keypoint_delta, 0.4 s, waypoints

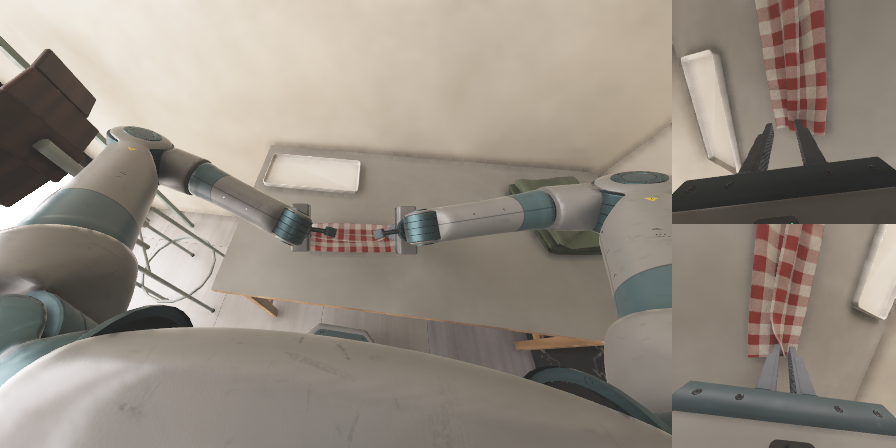R 192 660 375, 0 89 45, 0 -45 89, 16. L -97 654 388, 0 87 50, 0 50 -87, 39. Base. Head 8 58. Camera 697, 0 85 53, 100 0 0

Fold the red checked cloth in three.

R499508501501496505501512478 L500500500500500500500500500 B500500500
